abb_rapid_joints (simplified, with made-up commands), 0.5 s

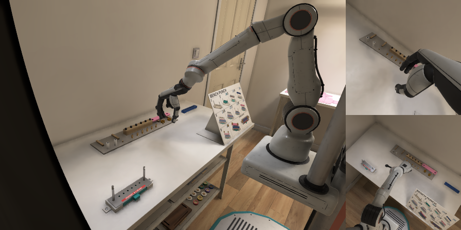R joints -19 10 118 -36 23 38, 609 167 957, -3 0 -100, 100 1 -3, 54, tips 22 29 177, 34 104 178, 9 104 178, -14 57 94, -30 55 84. Torso joints 518. Base. Camera -16 913 1406, 57 -71 -41, -76 -64 7
MoveAbsJ [-18.6,10.5,118.4,-36.2,23.0,38.0], v10, fine, tool0;
g_MoveTo 53.9;
Set_thumb [21.5,28.7,176.7];
Set_index [33.5,103.6,177.8];
Set_middle [8.8,104.1,177.7];
Set_ring [-13.8,56.8,93.6];
Set_little [-30.5,55.4,84.4];
Set_torso [518.4];
Set_base [0.0,0.0,0.0];

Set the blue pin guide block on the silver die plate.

MoveAbsJ [-3.4,14.6,114.6,-9.9,17.6,3.3], v300, fine, tool0;
g_MoveTo 53.8;
Set_thumb [21.4,28.9,176.7];
Set_index [33.5,103.0,177.8];
Set_ring [-13.8,57.2,93.5];
Set_little [-30.2,55.5,84.4];
Set_base [0.2,0.0,0.0];
